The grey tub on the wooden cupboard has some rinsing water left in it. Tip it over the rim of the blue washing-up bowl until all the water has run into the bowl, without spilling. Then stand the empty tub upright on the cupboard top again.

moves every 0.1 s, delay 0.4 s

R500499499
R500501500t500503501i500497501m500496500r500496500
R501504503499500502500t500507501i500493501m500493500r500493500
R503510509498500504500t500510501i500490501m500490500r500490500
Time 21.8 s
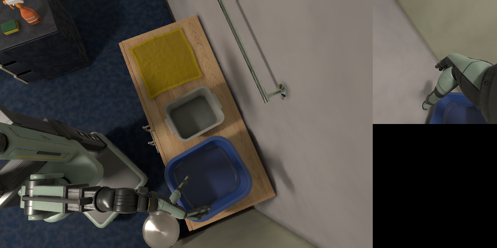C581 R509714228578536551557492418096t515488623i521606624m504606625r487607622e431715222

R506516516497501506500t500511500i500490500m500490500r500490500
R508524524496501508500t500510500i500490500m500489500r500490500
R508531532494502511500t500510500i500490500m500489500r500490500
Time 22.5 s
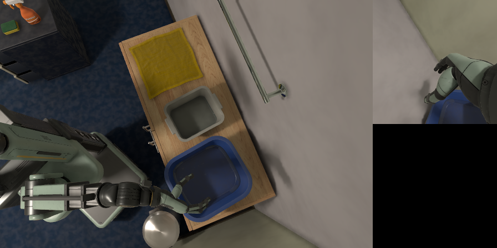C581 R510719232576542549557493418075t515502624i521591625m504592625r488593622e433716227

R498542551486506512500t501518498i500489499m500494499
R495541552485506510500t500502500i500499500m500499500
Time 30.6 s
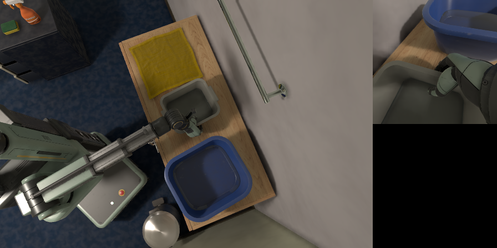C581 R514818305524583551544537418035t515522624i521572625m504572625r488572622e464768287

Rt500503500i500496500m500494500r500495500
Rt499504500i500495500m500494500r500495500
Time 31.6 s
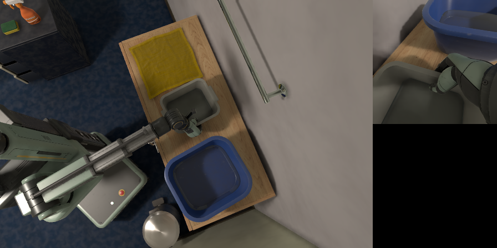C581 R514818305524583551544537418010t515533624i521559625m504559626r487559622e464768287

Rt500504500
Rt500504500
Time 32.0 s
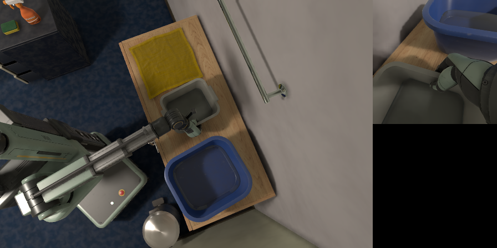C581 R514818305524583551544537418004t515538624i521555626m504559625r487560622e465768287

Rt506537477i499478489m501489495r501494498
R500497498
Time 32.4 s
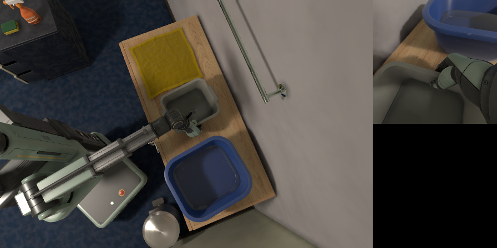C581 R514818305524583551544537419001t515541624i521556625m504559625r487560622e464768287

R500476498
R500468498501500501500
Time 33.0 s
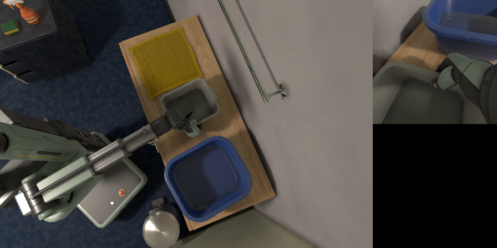C581 R514815305524583550545536418000t514543623i520554625m504558624r488559621e464765288

R502435487504499502500
R504436481505500502500
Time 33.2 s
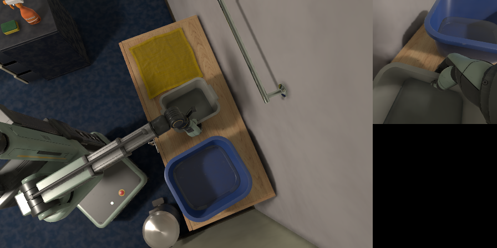C581 R514810305524583550545536418000t514542623i520554624m504558624r488559621e465761288

R506441474505500502500
R507452468505500502500
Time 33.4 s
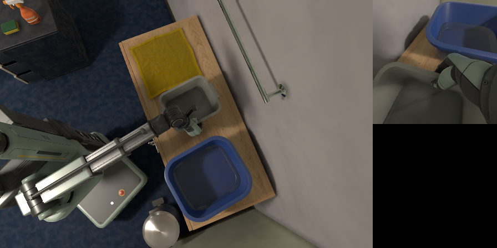C581 R514801304524583550545536418000t514542623i520554624m504558624r488559622e465754287

R507466467
R507479470
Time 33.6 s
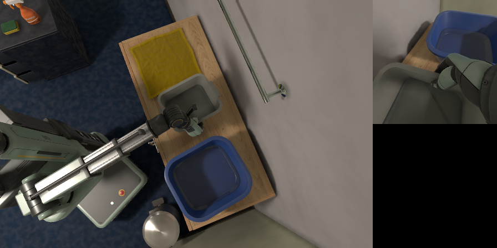C581 R514791303524583551545537419000t514542623i520554624m504558624r488559622e465745285

R505489477
R503494484
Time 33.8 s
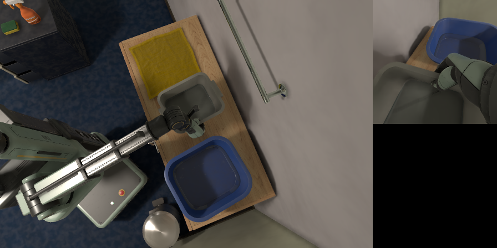C581 R515781299523582552545539419000t514542623i520554624m504558624r488559622e466736282

Rt508535479i499479490m501488495r500494498
R500498495502500501500
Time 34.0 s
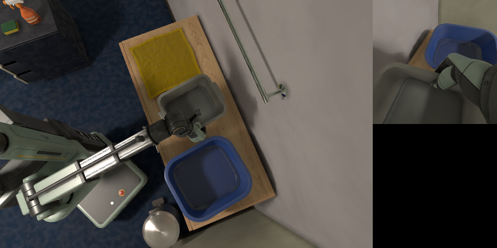C581 R517774294522582553544540420000t514543623i520554624m504558624r488559622e468730277

hold
R500498498503500502500
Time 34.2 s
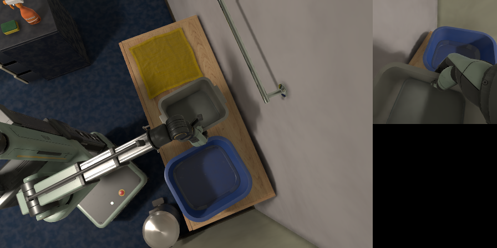C581 R518772290522581554544541420000t514543623i520554624m504558624r488559622e469729273

hold
hold
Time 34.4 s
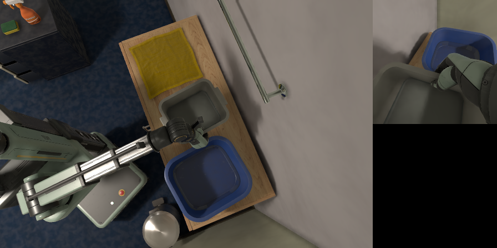C581 R518772288522581554545541420000t514542623i521554625m504558624r488559622e469729272

R499497499
hold
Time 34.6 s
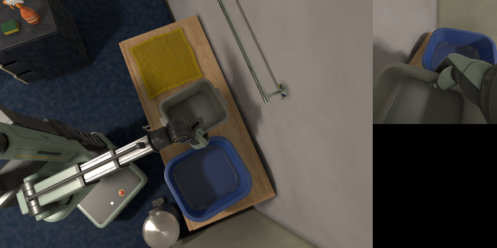C581 R518772288522581554545541420000t515542623i522554625m505558625r487559622e469729271

hold
hold
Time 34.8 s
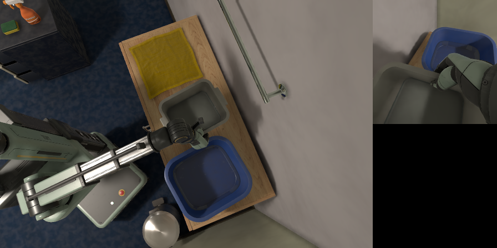C581 R518772288522581554544542421000t515542623i522554625m505558625r487560622e470729271

R499497499
hold
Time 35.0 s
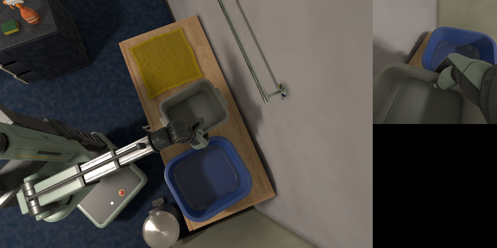C581 R518772288521581555544542421000t515542623i522554625m505558625r487560622e470729271

hold
R499497494
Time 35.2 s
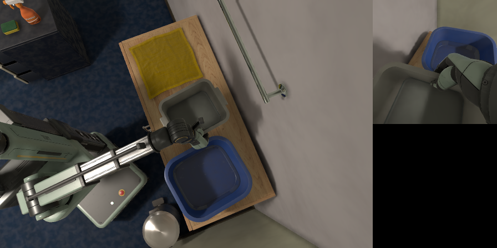C581 R518772288521581555544542421000t515542623i522554625m505558625r487560622e470728271

R500497488
R501497477503500501500t508535479r501493497
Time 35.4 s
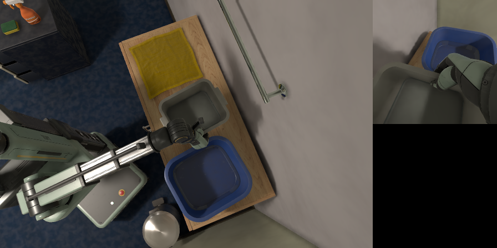C581 R518772288521581555544542421000t515542623i522554625m505558625r487560622e470728271

R502496467
R503495453503499501500
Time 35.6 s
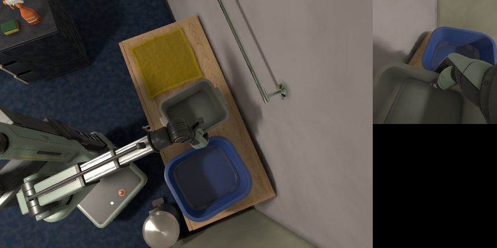C581 R518772288521581555544542421000t515542623i522554625m505558625r487560622e470728271

R503494442
R504493433501499502500
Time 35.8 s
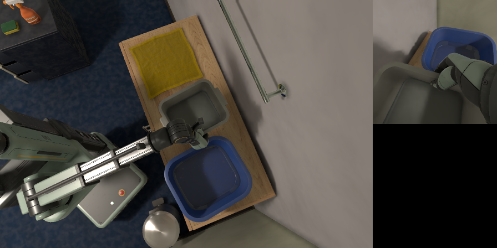C581 R518772287521581555544542421000t515542623i522554625m505558625r487560622e469728270

R504492429
R505490427499500501500
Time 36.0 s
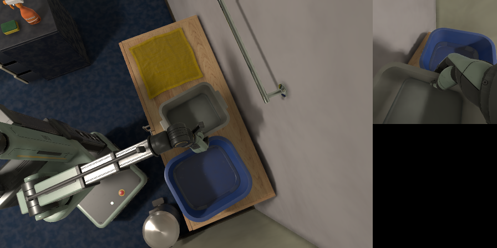C581 R518772283521581555544542421000t515542623i522554625m505558624r488559621e470728266

R505490426498500500500
R505489426497500500500
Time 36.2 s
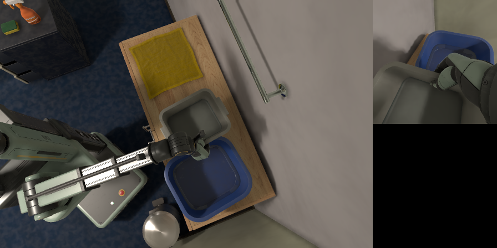C581 R519772274521580556545543421000t515542623i522554625m505558624r488559621e470728258

R505488427496499500500
R504487428495499500500
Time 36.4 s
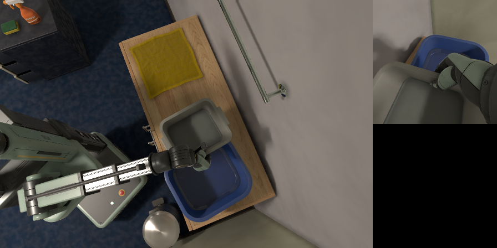C581 R520771263520581555545543421000t515542623i522554625m505558624r488559621e471727249

R504485428495500500500
R504483428494500500500
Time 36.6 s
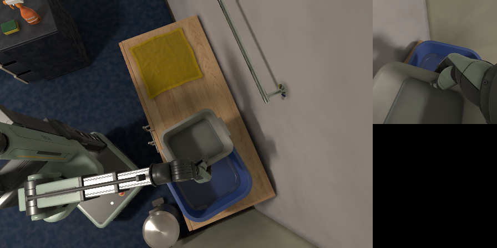C581 R521769251520582554545541421000t515542623i522554625m505558624r488559621e472726239

R504481428493500499500
R504480430491500499500
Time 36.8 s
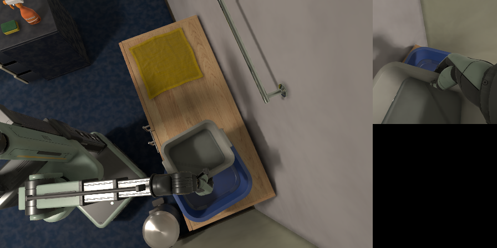C581 R522768238520583552545539420000t515542623i522554625m505558624r488559621e472725230

R504478432489500498500
R504476436487500498500
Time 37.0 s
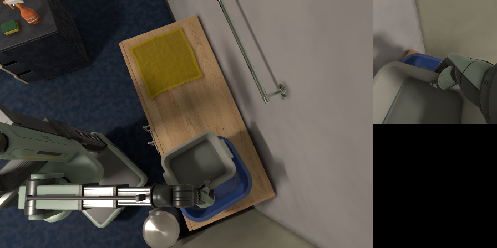C581 R523766227520585549546535419000t515542623i522554625m505558624r488559621e473723222

R503475441486500498500
R501475452484500498500
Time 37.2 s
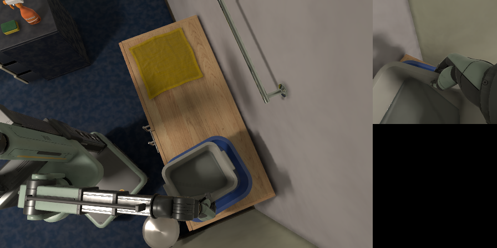C581 R524764215521587545546531417000t516542623i522554625m505558624r488559621e474721214

R500477463484500497500t508535480i498479489
R499479478484499497500
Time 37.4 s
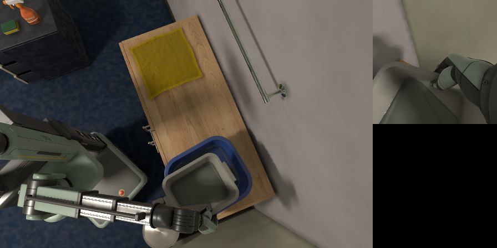C581 R525761203522590539547525415000t516542623i522554625m505558624r488559621e474719207

R498481489485500497500
R497484498486500497500
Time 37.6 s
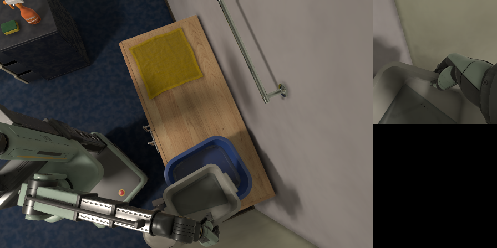C581 R526757192524592531547516414000t516542623i522554625m505558624r488559621e474717202

R496486504487500497500
R496488507488500497500
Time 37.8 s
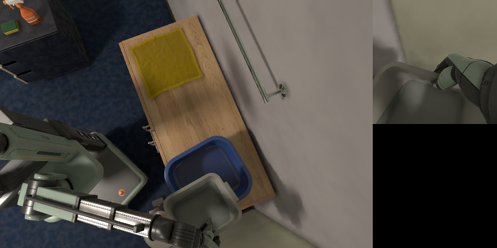C581 R526753185525594521548507412000t516542623i521554625m505558624r488559621e474715200

R495489509489500498500
R495489510490500498500
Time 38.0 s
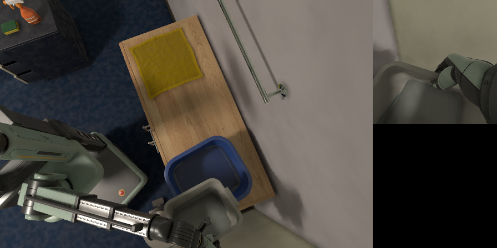C581 R526751182527596511548497412000t516542623i520554625m505558624r488558621e473714201

R495489511490500498500
R495489512490500498500
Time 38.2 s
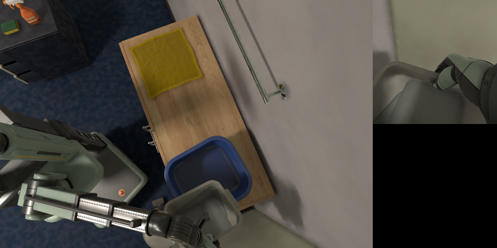C581 R526749182529596503548488413000t516542624i520554625m505557624r488558621e471715205

R494490512490500498500i499478489r500496498
R494490512490500498500
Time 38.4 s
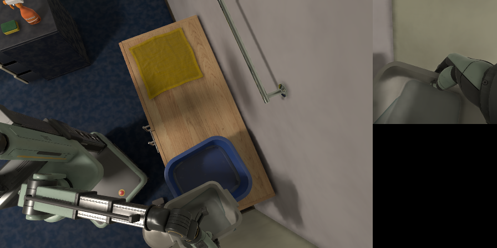C581 R525747183531595495548480414000t516542624i520554625m505557624r488558621e470715209

R493491512490500497500
R493491513489500497500
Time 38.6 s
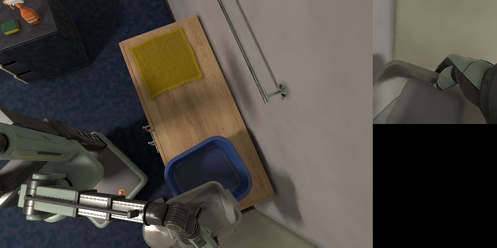C581 R525746185533594489547474416000t516542624i520554625m505557624r488557621e469716212

R493492513489500498500
R493492513489500498500
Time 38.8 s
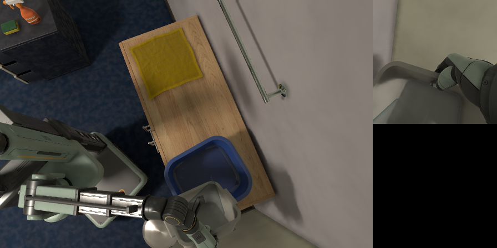C581 R524744187534592483547467418000t516542624i520554625m505557624r488558621e468717216

R493493513490500498500
R493494514490500498500
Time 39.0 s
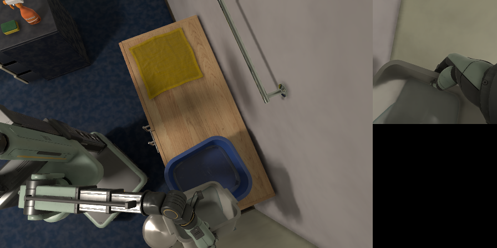C581 R523743189535590476546461420000t516542624i522554625m505557624r488557620e466718220

R493495514490500498500
R492495514489500498500
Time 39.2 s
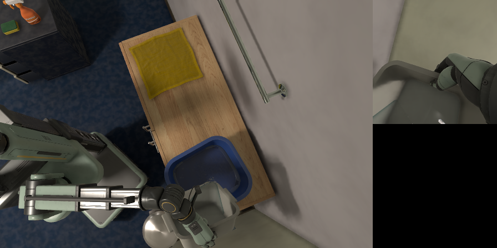C581 R522742191537588470545454423000t516542624i522554625m505556624r488557620e464720224

R492496514489500497500m499492496r500499500
R491497515488499497500
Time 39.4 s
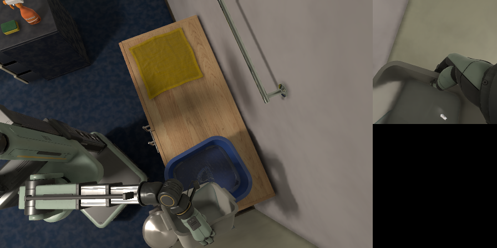C581 R521741193538585464545449427000t516542624i522554625m505556624r488557620e463722227

R491498516487500497500
R491498518486500497500
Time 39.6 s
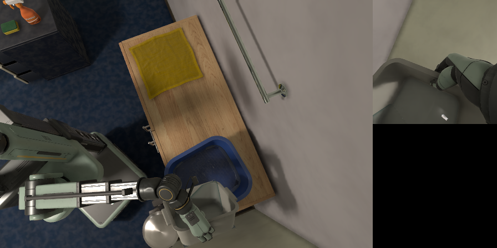C581 R520740195539582458544443430000t517542624i522554625m505555624r488556620e462724230

R491498519485500497500t506536479m501494497r500498500
R491498519484500497500
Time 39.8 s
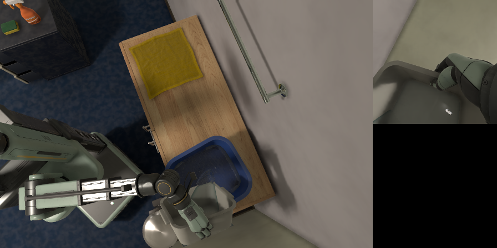C581 R519739197541578453543438434000t516542624i522553625m504556624r488557620e460726234

R492498519482500496500
R492497519481500496500r501496498
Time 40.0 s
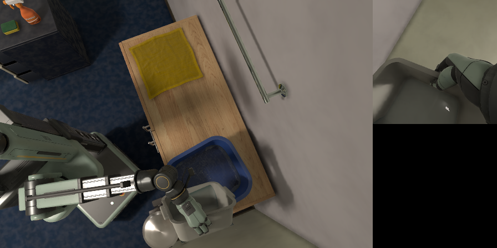C581 R518739200542574447542432440000t517542624i522554625m503555624r488555620e458729237

R492496519480500496500
R492495520480500496500
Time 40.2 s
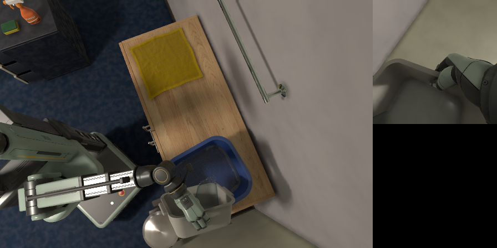C581 R516739203544568441540426446000t517542624i522553625m503555624r488555620e456733241

R492495521480500495500
R492496523480499495500
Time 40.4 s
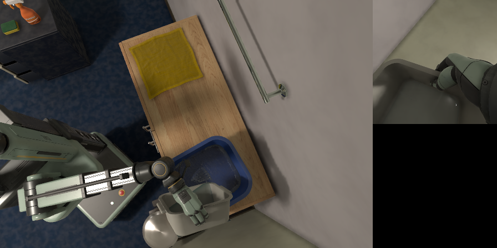C581 R515738206545560434539420453000t517542624i522554625m504555624r487555621e455737244

R492496523480499495500t505535480i497478488r500499500
R492497524480499496500
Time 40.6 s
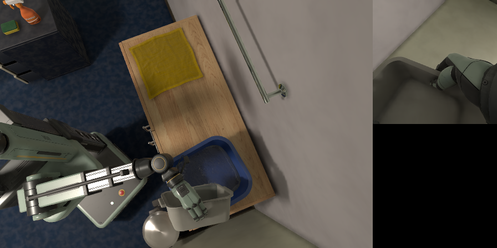C581 R514738209546551428537415463000t517542624i522554625m504554624r488554619e453741247

R492498524481500496500t504533481i497476487r500499500
R493499522483500496500
